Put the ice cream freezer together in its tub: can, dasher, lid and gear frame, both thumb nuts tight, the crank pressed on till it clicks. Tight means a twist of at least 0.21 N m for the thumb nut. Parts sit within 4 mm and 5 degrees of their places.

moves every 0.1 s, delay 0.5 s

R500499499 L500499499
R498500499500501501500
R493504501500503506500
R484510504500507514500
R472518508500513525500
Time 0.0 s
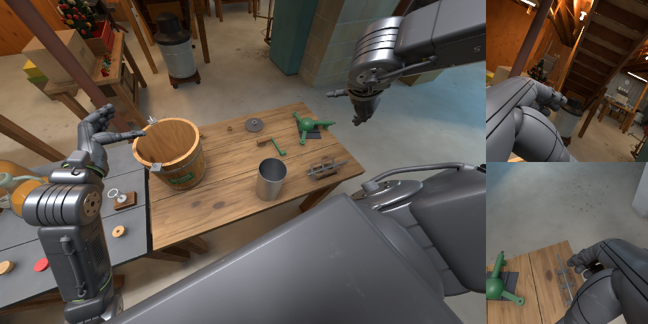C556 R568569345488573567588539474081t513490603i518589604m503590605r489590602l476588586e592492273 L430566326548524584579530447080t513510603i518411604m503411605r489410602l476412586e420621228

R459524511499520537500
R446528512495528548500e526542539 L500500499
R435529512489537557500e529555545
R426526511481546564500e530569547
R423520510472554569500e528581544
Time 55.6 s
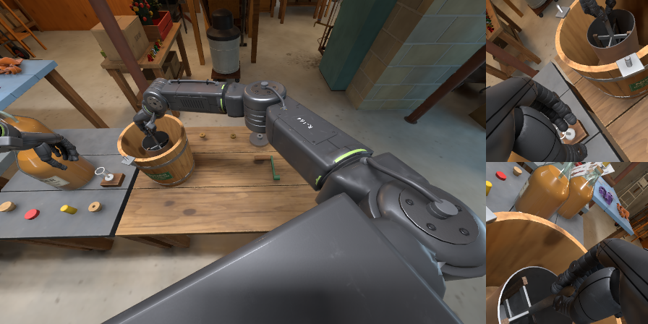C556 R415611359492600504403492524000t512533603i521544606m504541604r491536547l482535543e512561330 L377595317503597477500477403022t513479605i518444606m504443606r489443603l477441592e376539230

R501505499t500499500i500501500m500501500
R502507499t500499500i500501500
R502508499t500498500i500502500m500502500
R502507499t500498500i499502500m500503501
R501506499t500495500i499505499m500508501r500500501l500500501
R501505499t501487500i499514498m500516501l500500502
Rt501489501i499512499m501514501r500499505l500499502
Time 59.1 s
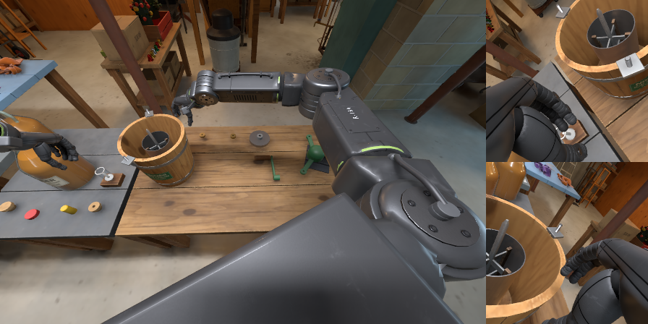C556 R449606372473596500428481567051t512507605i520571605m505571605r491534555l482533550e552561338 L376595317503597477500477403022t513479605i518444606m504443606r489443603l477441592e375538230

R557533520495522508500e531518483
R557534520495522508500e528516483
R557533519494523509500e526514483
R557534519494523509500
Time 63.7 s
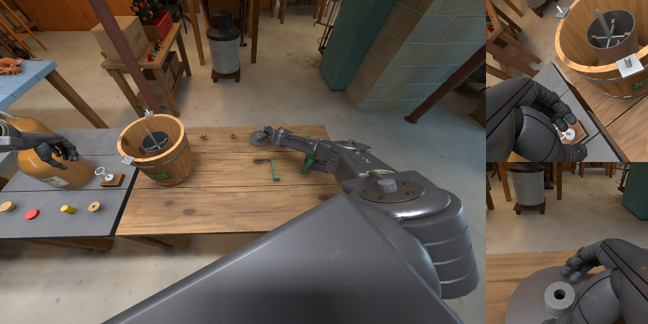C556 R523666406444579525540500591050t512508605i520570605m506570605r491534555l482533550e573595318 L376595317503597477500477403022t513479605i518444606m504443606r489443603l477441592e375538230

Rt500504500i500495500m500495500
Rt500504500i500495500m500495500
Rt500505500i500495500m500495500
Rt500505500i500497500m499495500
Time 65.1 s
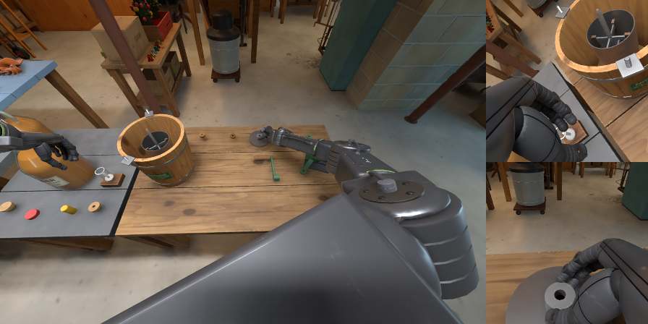C556 R523666406444579525540500591026t513520605i520557606m506558605r491534555l482533549e573595318 L376595317503597477500477403022t513479605i518444606m504443606r489443603l477441592e375538230

hold
Rm500489496r500500498l500500498
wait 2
R501491499r500501498l500501499
R501482499
R501469499t502520494i498490497m499491497l500501499
R500463499t502517496i498491498m499492498r500501499l500501499e518478505
R501464499t502518495
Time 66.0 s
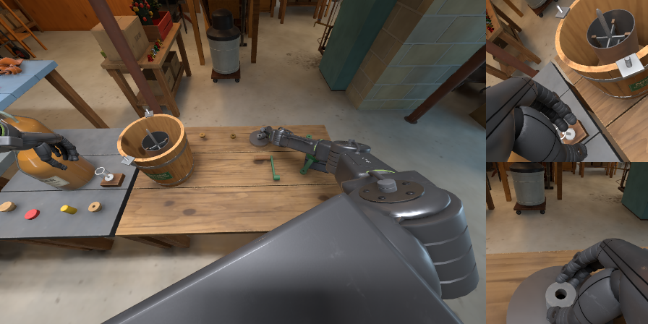C556 R523666406444579525540500591024t513521605i521557605m506558605r492533549l482533544e573595318 L376595317503597477500477403022t513479605i518444606m504443606r489443603l477441592e375538230

R500470499t502520494i499490497m500491497r500501499
R500481498t503523492i499488496m500489496r500501500
R500489499
hold
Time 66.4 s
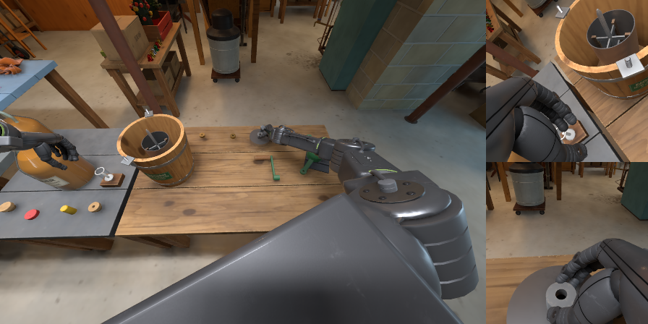C556 R523660406444579525541500591024t512521605i520557605m505558605r492534548l482534543e578591318 L376595317503597477500477403022t513479605i518444606m504443606r489443603l477441592e375538230

hold
hold
R494492496
R486484493500499500500
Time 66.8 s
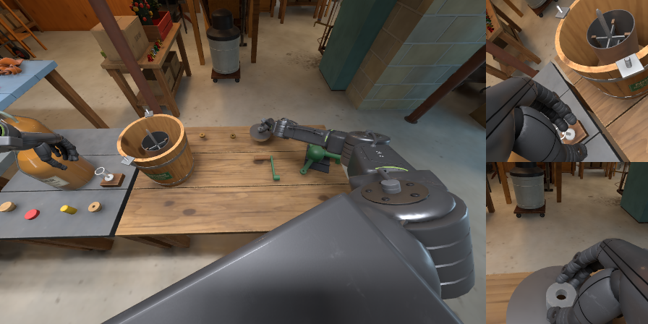C556 R523651406444579525541500591024t512521605i521557605m505558605r492535547l482535543e581586319 L376595317503597477500477403022t513479605i518444606m504443606r489443603l477441592e375538230

R474471488500498500500
R465461484500497500500
R458454481501496500500
R454450479501496500500e495488510
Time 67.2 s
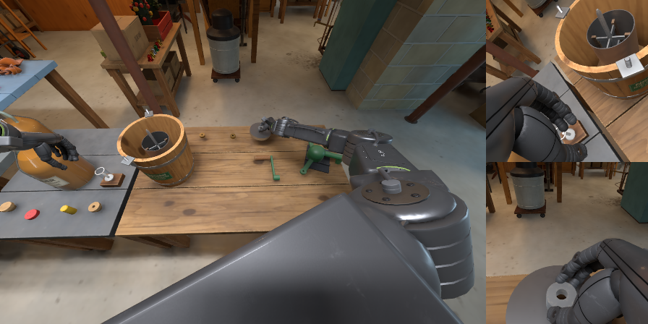C556 R523651406444579525540500591024t512521604i521557605m505558605r492536547l482535543e581586319 L376595317503597477500477403022t513479605i518444606m504443606r489443603l477441592e375538230

R452449478500496500500e491488512
R452448478500496500500e488488513
R451448477500496500500
R451449477500495500500
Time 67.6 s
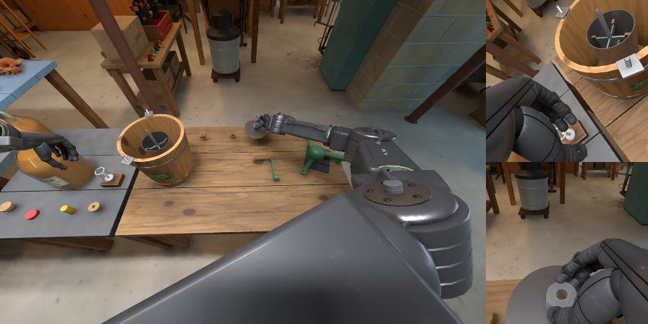C556 R513640402443579524538500592024t512521604i521557605m505558605r492536547l482535543e582584320 L376595317503597477500477403022t513479605i518444606m504443606r489443603l477441592e375538230

R449451477500494500500
R447453476500492499500
R445456476500490499500e467491517
R444459475500489499500e464490517
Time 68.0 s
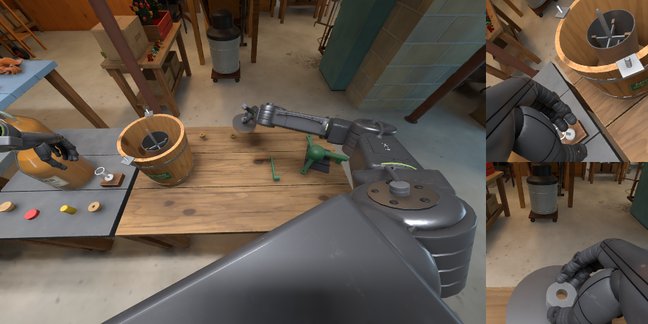C556 R498624395442579522535500594024t512521604i521557605m505558605r492536547l482535543e579580324 L376595317503597477500477403022t513479605i518444606m504443606r489443603l477441592e375538230

R442463474500487500500e461490516
R440467474500485500500e458491514
R438471473500483499500e456492512
R437475473500481499500e454491510
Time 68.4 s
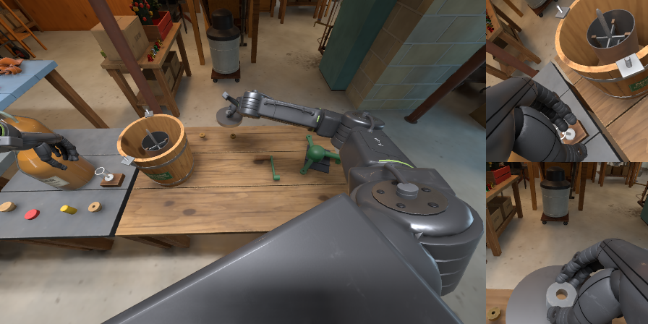C556 R481609388442579517528499596024t512521604i521557605m505558605r492536547l482535543e571578328 L376595317503597477500477403022t513479605i518444606m504443606r489443603l477441592e375538230

R436479472500480499500e453491508
R436482472501479499500e450490506
R435485472501478499500e450490503
R435486472501477499500
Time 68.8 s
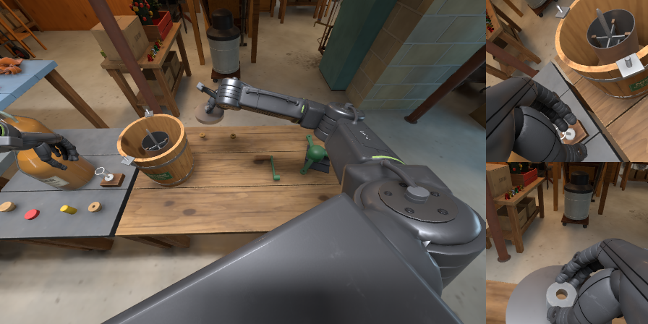C556 R462599380440580508513499599024t512521604i521557605m505558605r492536547l482535543e559575333 L376595317503597477500477403022t513479605i518444606m504443606r489443603l477441592e375538230

R434487472500477499500
R436488472500477500500
R443496475500480500500
R454504480501483500500
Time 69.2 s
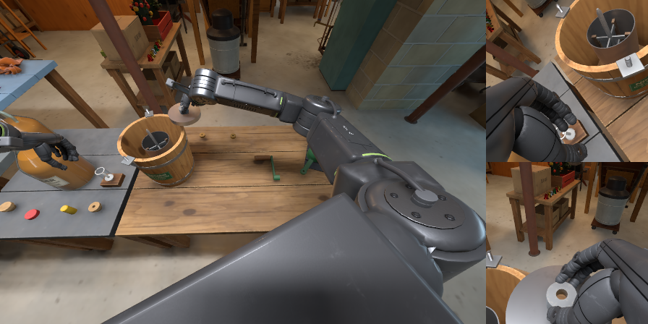C556 R441593371442581495490499599024t512521604i521557605m505558605r492536547l482535543e543572336 L376595317503597477500477403022t513479605i518444606m504443606r489443603l477441592e375538230

R470513487501489500500
R485516493
R495514497
hold
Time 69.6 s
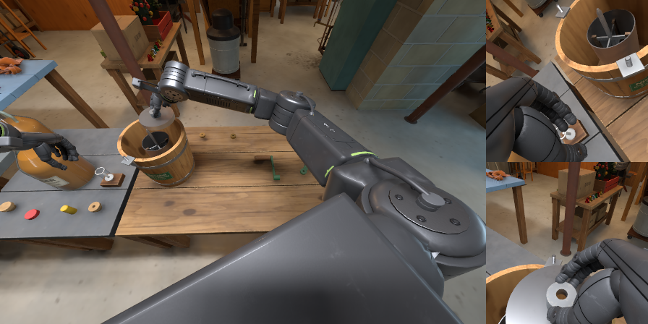C556 R421590362446582480465500594024t512521604i521557605m505558605r492536547l482535543e527569334 L377595317503597477500477403022t513479605i518444606m504443606r489443603l477441592e375538230

Ri497487496
hold
hold
hold
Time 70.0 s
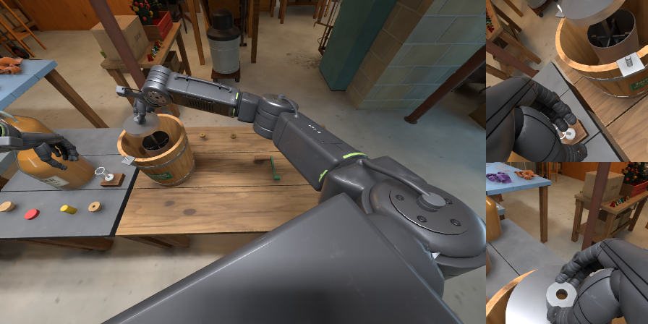C556 R413594359449582476456499590024t512521604i521557605m505558605r492536547l482535543e520570332 L377595317503597477500477403022t513479605i518444606m504443606r489443603l477441592e376538230

hold
hold
hold
R503499499
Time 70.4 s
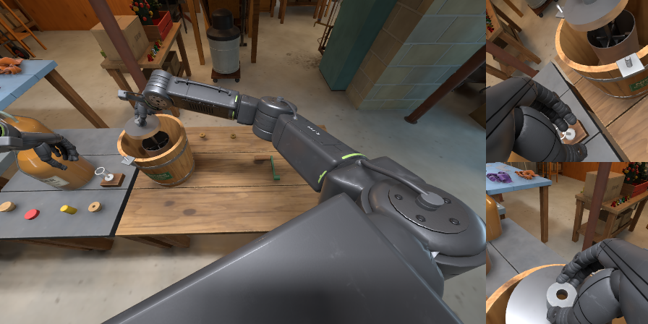C556 R412595359448582476456499590024t512521604i519557605m505558605r492536547l482535543e519571331 L377595317503597477500477403022t513479605i518444606m504443606r489443603l477441592e376538230

R504499499
hold
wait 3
R502502500e497497501
R502507501501500499500
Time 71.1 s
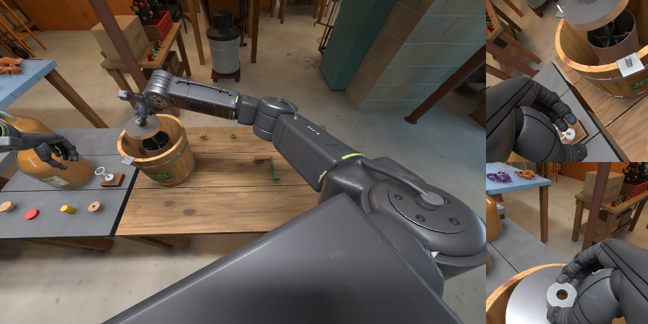C556 R413596359448582476456499590024t512521604i519557605m505558605r492536547l482535543e520571332 L377595317503597477500477403022t513479605i518444606m504443606r489443603l477441592e375538230

R502511501
R502514501
R501516500
R502517499
R502517499
R503517498
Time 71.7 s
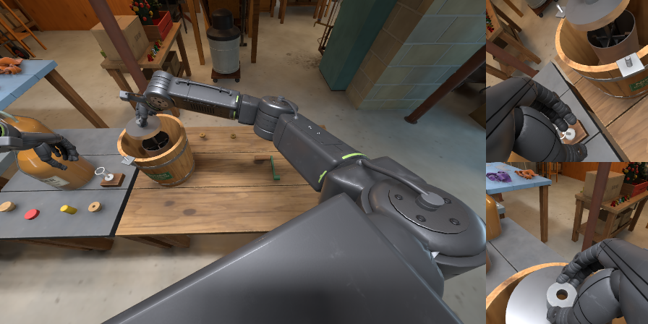C556 R413597359449583476456499590024t512521604i519557605m505558605r492536547l482535543e520571332 L377595317503597477500477403022t513479605i518444606m504443606r489443603l477441592e375538230

R504516498
R505516498t502522493m500488495
R505515499
R505513499
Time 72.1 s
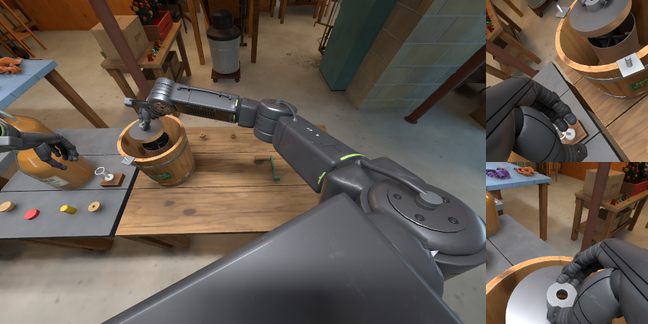C556 R413602359449583476456499590024t512521604i519557605m505558605r492536547l482535543e520573331 L377595317503597477500477403022t513479605i518444606m504443606r489443603l477441592e375538230

R505510499
hold
hold
hold
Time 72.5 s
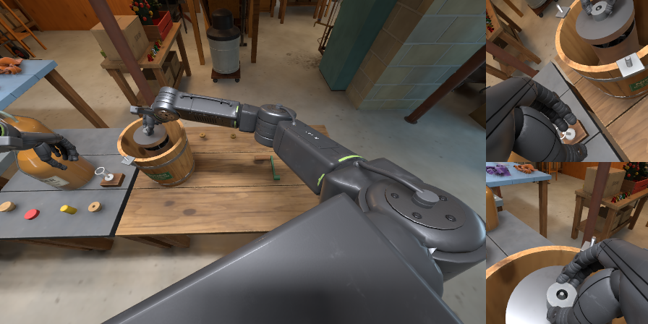C556 R414608359449583476456499590024t512521604i519557605m505558605r492536547l482535543e521576330 L377595317503597477500477403022t513479605i518444606m504443606r489443603l477441592e375538230

hold
R501499499
R501502499
R501504499
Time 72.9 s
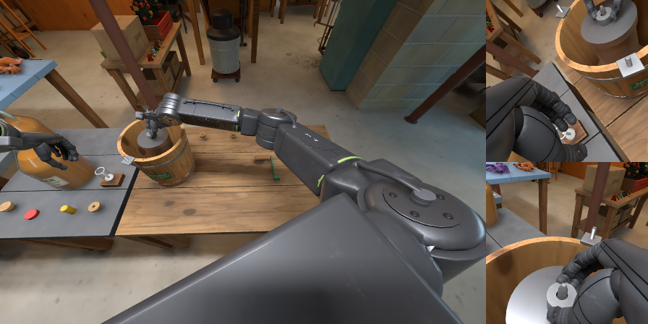C556 R415611359449583476456499590024t512521604i519557605m505558605r492536547l482535543e522578330 L377595317503597477500477403022t513479605i518444606m504443606r489443603l477441592e375538230

R502506499
R502506499
R502506499
R502506499
R502506499
R502506500
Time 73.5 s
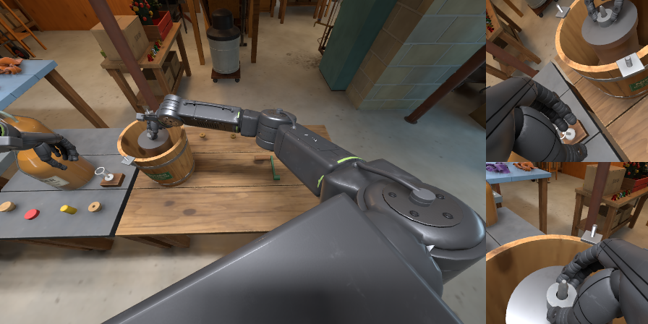C556 R415613359449583476456499590024t512521604i519557605m505558605r492536547l482535543e521578329 L377595317503597477500477403022t513479605i518444606m504443606r489443603l477441592e375538230

R501506500
R501504499
R501502499
Rt501523493i499488496m500489496
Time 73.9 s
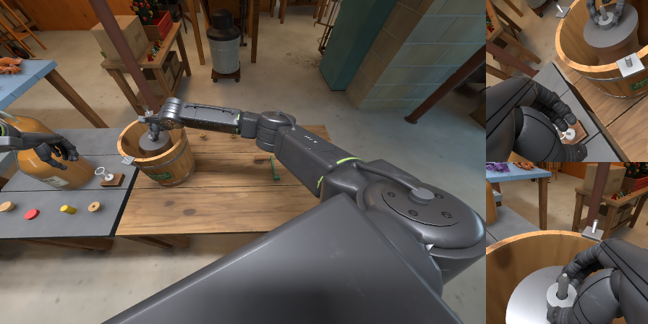C556 R415615359449583476456499590024t512521604i519557605m505558605r492536547l482535543e521580329 L377595317503597477500477403022t513479605i518444606m504443606r489443603l477441592e375538230

hold
hold
R501499499
hold
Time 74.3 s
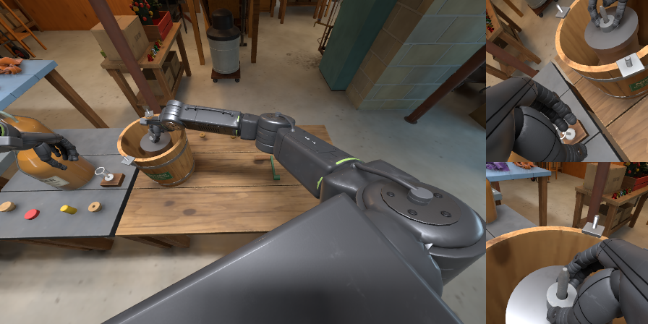C556 R415617359449583477456499590024t512521604i520556605m505558605r492536547l482535543e521580329 L377595317503597477500477403022t513479605i518444606m504443606r489443603l477441592e375538230

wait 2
Rt500514496i499493498m500493498
Rt500502500i500499500m500499500
Rt500499500i500501500m500501500
Rt500499500i500501500m500501500
Rt500499500i500502500m500502500
Rt500498500i500502500m500503500
Rt500493500i500507500m500508500r500500501l500500501
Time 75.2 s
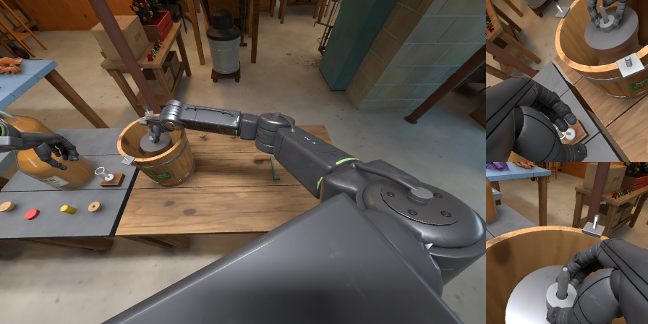C556 R415616359449583476456499590025t512519605i520557605m505558605r492536547l482535543e521580329 L377595317503597477500477403022t513479605i518444606m504443606r489443603l477441592e375538230

Rt500490500i500510500m500514500r500497503l500499503
Rt500493500m500514500r500499505l501498504
Rm500510500r500499503l501499504
Rm500504500r500500502l500500503
Ri499501500m500498500r500500502l500500502
Rm500496500
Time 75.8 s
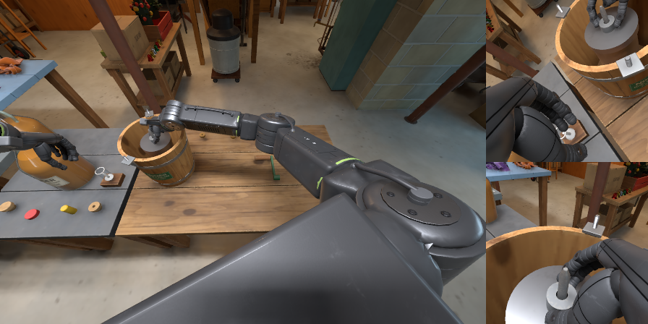C556 R415617359449583477456499590037t512514605i520563605m505564605r492535548l482535543e521580329 L377595317503597477500477403022t513479605i518444606m504443606r489443603l477441592e375538230

Rm500496500r500500502l500500501
Rr500500502l500500501
Rt501500500
hold
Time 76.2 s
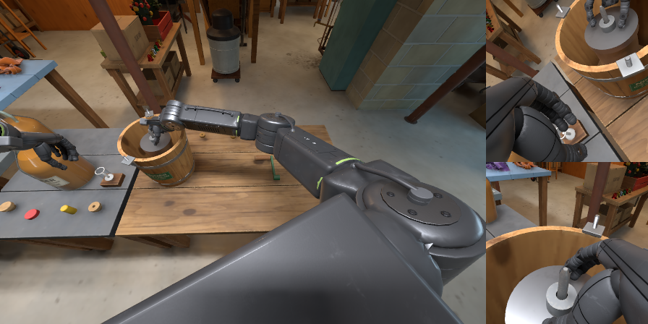C556 R415617359449583477456499590051t512509605i520569605m505576605r492534553l482533548e521580329 L377595317503597477500477403022t513479605i518444606m504443606r489443603l477441592e375538230

hold
R504493500
R507486501
R510478503m500499500
R511473504m500498500
R511470504
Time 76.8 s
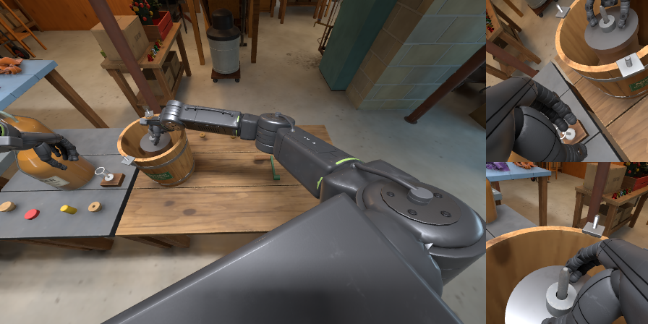C556 R415617359449583477456499590050t513508605i520569605m506572605r492534555l482533550e521580329 L377595317503597477500477403022t513479605i518444606m504443606r489443603l477441592e375538230

R511468503
R511464503
R511459503500499501500
R511454503e506477509
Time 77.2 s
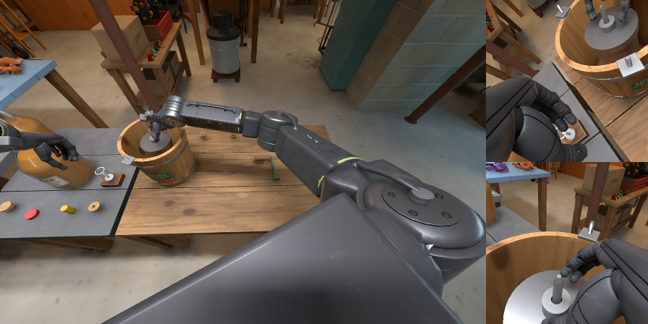C556 R417611360449583477457499590049t513509605i520569605m505571605r492534555l482533550e523578330 L377595317503597477500477403022t513479605i518444606m504443606r489443603l477441592e375538230

R510452503
R508458502500500500500
R507468502
R505480501
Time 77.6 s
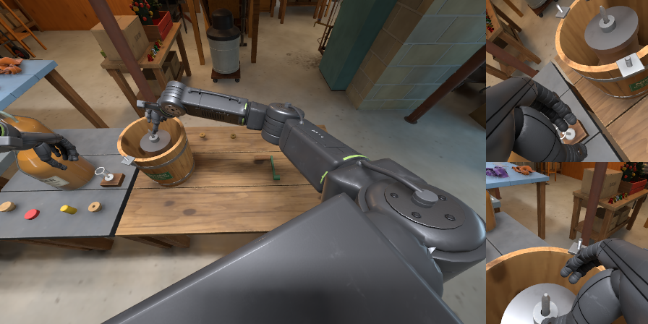C556 R420600361449583477456499590049t513509605i520569605m505570605r492534555l482533550e526574333 L377595317503597477500477403022t513479605i518444606m504443606r489443603l477441592e375538230

hold
hold
hold
hold
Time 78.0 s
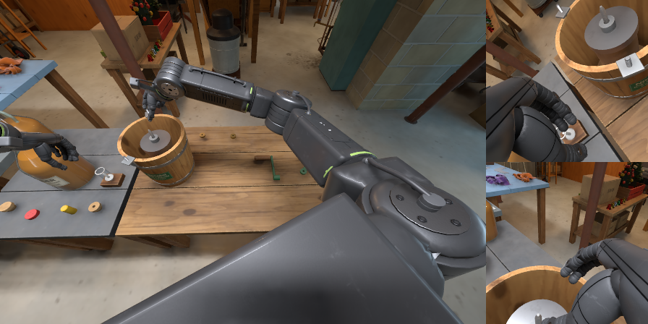C556 R422587362449583477456498590049t513509605i520569605m505570605r492534555l482533550e528567335 L376595317503597477500477403022t513479605i518444606m504443606r489443603l477441592e375538230

hold
Rt500498500i500503500m500501500r500500501
Rt500492500i500510501m499506501r500498511l501498505
Rt500486500i499513501m499513501r498509533l501500522
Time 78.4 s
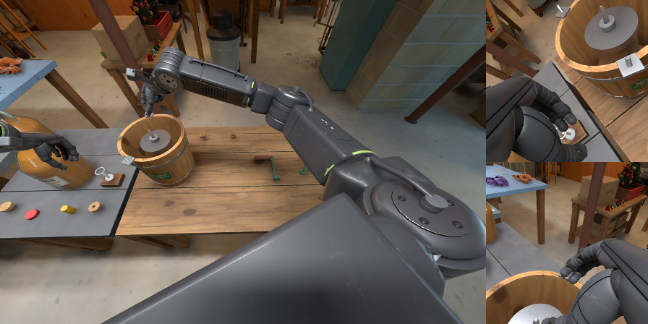C556 R422585362449583477456498590049t513509605i520569605m505570605r492534555l482533550e528566335 L377595317503597477500477403022t513479605i518444606m504443606r489443603l477441592e375538230

Rt500484498i498515498m498516500r497540545l497521539
Rt500489498m499513499r496554533l493550531
Rr499545512l494552512
Rr501519500l498531498
Rr501508498l500511496
Rl500505497
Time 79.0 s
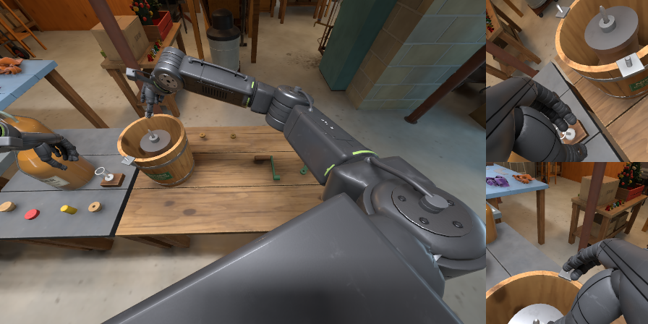C556 R422585362449583477456498590076t513495605i519585606m504582606r490543591l483534575e528566335 L377595317503597477500477403022t513479605i518444606m504443606r489443603l477441592e375538230

Rl500503498
R503500501499500501500
R506501503497500502500
R511503507495500503500e505513498
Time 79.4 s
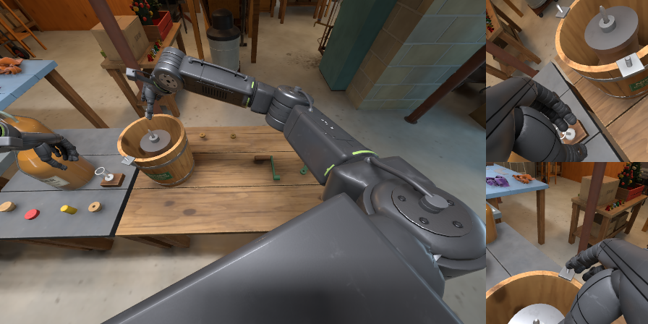C556 R422585362449583477456498590081t513490603i517585605m504589605r489587603l477585587e528566335 L377595317503597477500477403022t513479605i518444606m504443606r489443603l477441592e375538230

R517506512493501505500e508521497
R524510517490502506500e512530494
R533514524488503508500e516537491
R544520531486505510500e521542488
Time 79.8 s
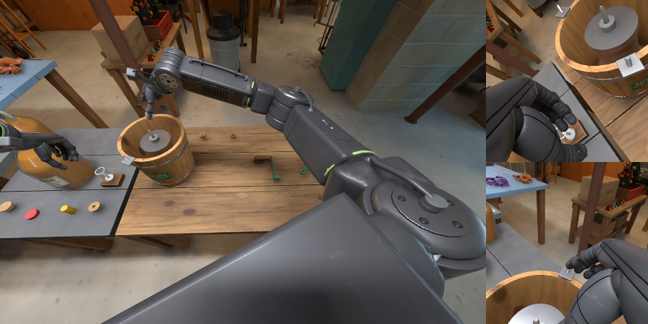C556 R423585363448582476456499590081t513490603i517585605m504589605r489590602l477585587e529567335 L377595317503597477500477403022t513479605i518444606m504443606r489443603l477441592e375538230

R557527537485506511500e526546484
R572536542486509512500e533549480
R588544545486511512500e537550474
R605553546488514511500e542550468
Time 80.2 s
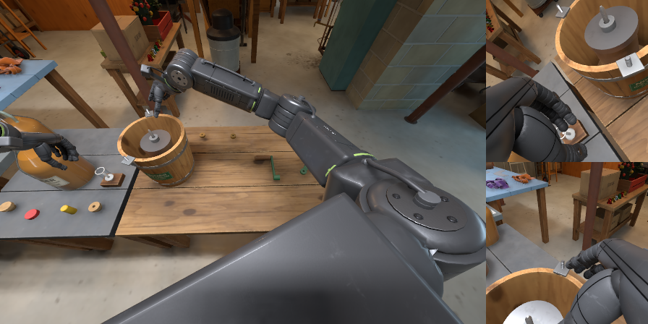C556 R429587367443576469457505590081t513490603i517585605m504589605r489590602l477586587e533574334 L377595317503597477500477403022t513479605i518444606m504443606r489443603l477441592e375538230

R622561542489516510500e545548463
R639567535491518508500e550544458
R654569525494520506500e553539453
R666567512497521503500e555531449
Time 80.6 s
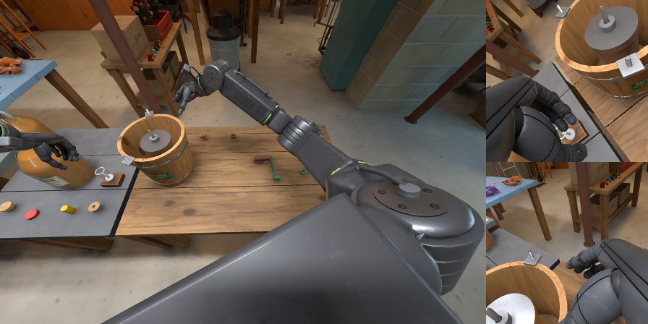C556 R449597380431563463464515592081t513490603i517586605m504589605r489590602l477586587e543590328 L377595317503597477500477403022t513479605i518444606m504443606r489443603l477441592e375538230

R674561498500522500500e556524447
R677552484502522497500e555516446
R674540472504521493500e553508446
R667526462506520490500e550501449
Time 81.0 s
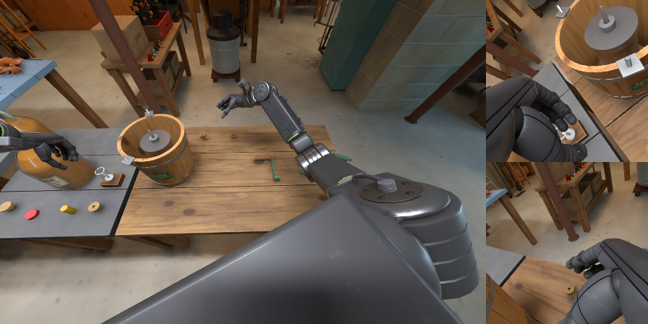C556 R489616393419551470479522595081t513490603i517586605m504589605r489590602l477586587e558604315 L376595317503597477500477403022t513479605i518444606m504443606r489443603l477441592e375538230

R656513455507518488500e547495452
R642501452508516486500e542491456
R625492452508513486500
R606485455507511486500
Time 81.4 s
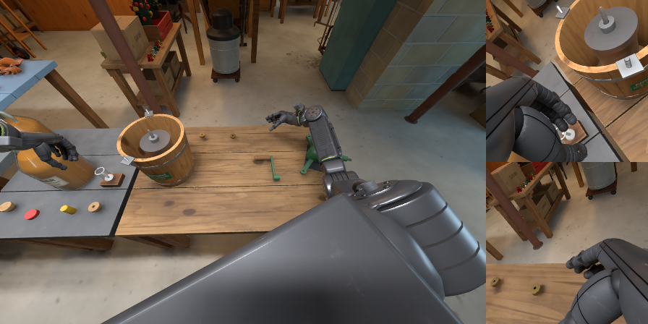C556 R544634391415552491503521598081t513490603i517586605m504589605r489590602l477587586e576611297 L376595317503597477500477403022t513479605i518444606m504443606r489443603l477441592e375538230

R587482460506508487500
R567481468505506489500
R548484476504504492500
R530489484502503495500
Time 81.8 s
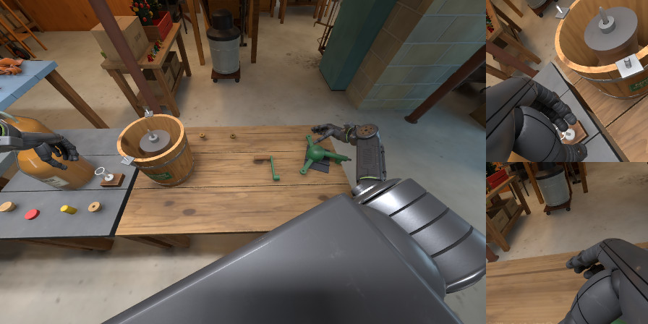C556 R591637378423562512523511597081t513490603i517586605m504589605r489590602l477587586e589609282 L376595317503597477500477403022t513479605i518444606m504443606r489443603l477441592e375538230

hold
hold
R501499498500500499500
R500499499
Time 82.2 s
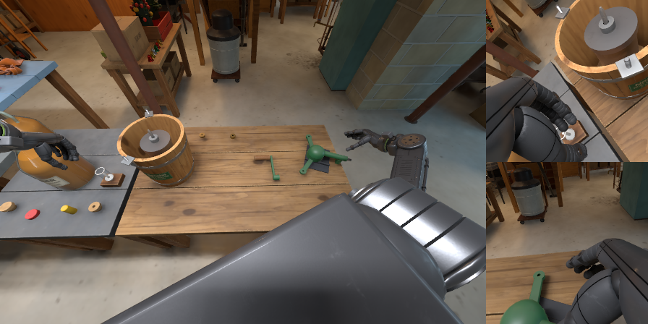C556 R616632367432570522532502595081t513490603i517587605m504589605r489590602l477587586e597605275 L376595317503597477500477403022t513479605i518444606m504443606r489443603l477441592e375539231

hold
hold
hold
R499499499
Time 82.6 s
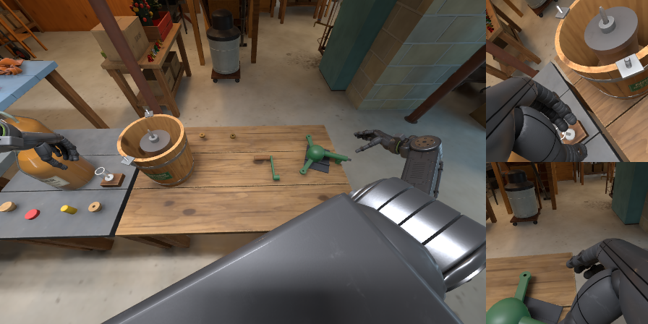C556 R620631365434572523533500594081t513490603i518587605m504589605r489590602l477587586e598605274 L376595317503597477500477403022t513479605i518444606m504443606r489443603l477441592e375539230

R498499499
hold
R498499499
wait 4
R498506499t500508501i500496500m500496500r500495500l500497502
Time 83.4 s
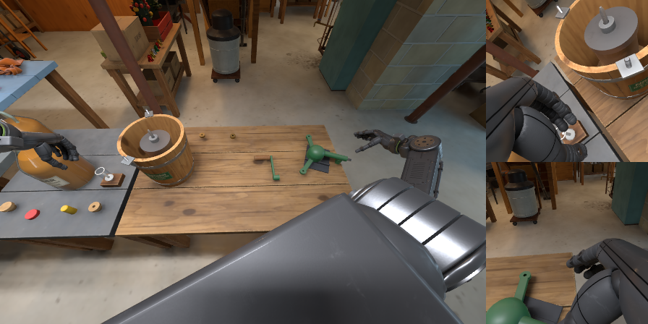C556 R620631365435572523533500594081t513490603i518587605m504589605r489590602l477587586e598605273 L376595317503597477500477403022t513479605i518444606m504443606r489443603l477441592e375539230

R496515500t500510501i500491500m500490500r500490500l500492504
R494527501i500490500m500488500r500489500l500494503
R492535502t500506500i500494499m500495500r500494500l500496502
R490540502m500496500r500497500l500497501
R490540502t500508500i500499500l500498501
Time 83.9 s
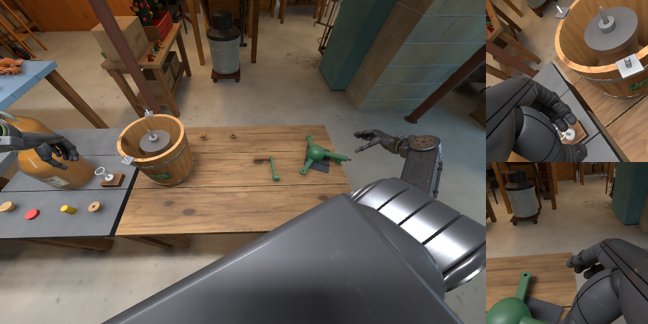C556 R619631365435572523533500594081t513492604i517586605m504588605r489588602l477586587e597605273 L376595317503597477500477403022t513479605i518444606m504443606r489443603l477441592e375539230

R491534502t500501500i500501500r500499500
R493525501
R496515500
hold
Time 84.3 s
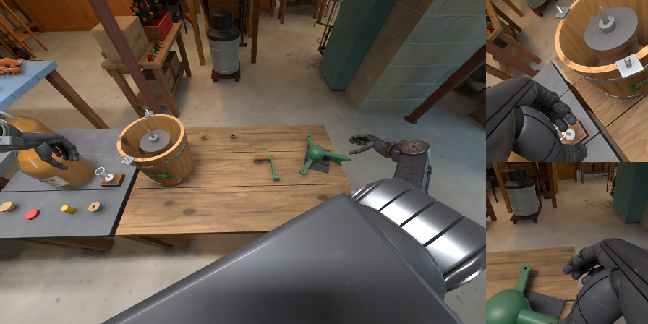C556 R617641366434572523533500594063t513501604i517576605m504578605r489578602l477579590e594607275 L376595317503597477500477403022t513479605i518444606m504443606r489443603l477441592e375539230

hold
hold
Ri500499500
hold
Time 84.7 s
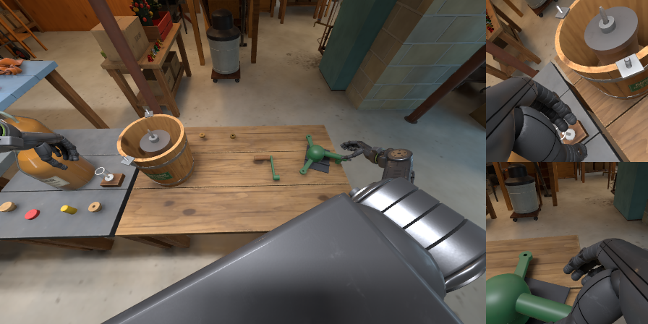C556 R615651367434572523533500594061t513503604i517577605m504576605r489577602l477578591e592609277 L376595317503597477500477403022t513479605i518444606m504443606r489443603l477441592e375539230

hold
R494506501
R488513504
R483518505501500500500
R482519506
R483518505
R484516505
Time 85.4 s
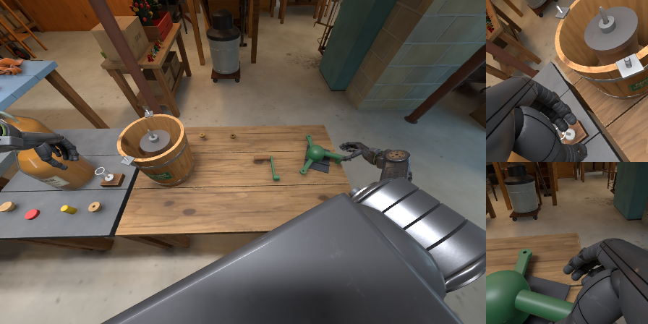C556 R614652367435572523533500594061t513503604i517576605m504576605r489577602l477578591e591610277 L376595317503597477500477403022t513479605i518444606m504443606r489443603l477441592e375539230

R486514504
R488513503
R492509502
hold
